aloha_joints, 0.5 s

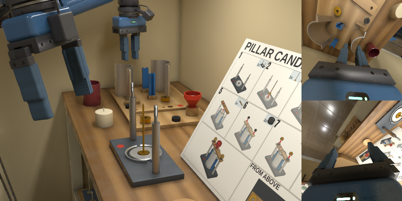R joints 23 -14 139 0 -110 7, 342 -327 1082, 23 -10 -97, 49 87 3, 94. L joints 15 12 96 0 -108 100, 492 327 1002, 0 -1 -100, -91 -42 0, 26. Torso joints 845. Base. Camera 395 -861 1254, 13 94 -32, 99 -14 0
[0.268, 0.214, 1.670, 0.007, -1.880, 1.740, 0.27, 0.401, -0.247, 2.423, 0.001, -1.927, 0.117, 1.00, 0.845, 0.000, 0.000, 0.000]

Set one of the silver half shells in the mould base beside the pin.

[0.264, 0.202, 1.603, 0.006, -1.801, 1.741, 0.27, 0.400, -0.247, 2.423, 0.001, -1.927, 0.117, 1.00, 0.845, 0.000, 0.000, 0.000]
